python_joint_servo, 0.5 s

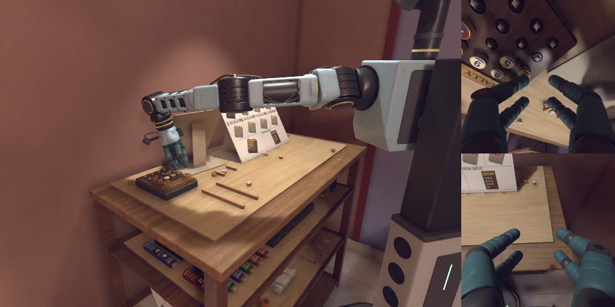R joints 104 84 -118 134 -124 30 -58, 479 -194 150, 65 46 -60, 58 -82 0, 49, tips 19 -32 131, 19 32 131, -19 32 131, -19 -32 131. L joints 60 85 -70 47 -73 94 -49, 320 653 75, -5 -29 -95, 99 -15 0, 25, tips 19 22 131, 19 -20 128, -19 -22 131, -19 22 131. Torso joints 746. Base. Camera -587 682 418, 92 -21 -33, -23 -97 0
right.servo_j([1.815, 1.465, -2.052, 2.342, -2.162, 0.524, -1.019])
right.gripper.move(0.049)
right.move_thumb(0.019, -0.032, 0.131)
right.move_index(0.019, 0.032, 0.131)
right.move_middle(-0.019, 0.032, 0.131)
right.move_ring(-0.019, -0.032, 0.131)
left.servo_j([1.048, 1.489, -1.224, 0.814, -1.281, 1.645, -0.851])
left.gripper.move(0.025)
left.move_thumb(0.019, 0.022, 0.131)
left.move_index(0.019, -0.020, 0.128)
left.move_middle(-0.019, -0.022, 0.131)
left.move_ring(-0.019, 0.022, 0.131)
torso.move(0.746)
base.move(0.000, 0.000, 0.000)

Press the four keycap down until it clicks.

right.servo_j([1.818, 1.470, -2.051, 2.344, -2.154, 0.524, -1.027])
right.gripper.move(0.048)
left.servo_j([1.085, 1.508, -1.188, 0.837, -1.314, 1.702, -0.832])
left.gripper.move(0.029)
left.move_index(0.019, -0.023, 0.132)
left.move_middle(-0.019, -0.021, 0.131)
torso.move(0.745)
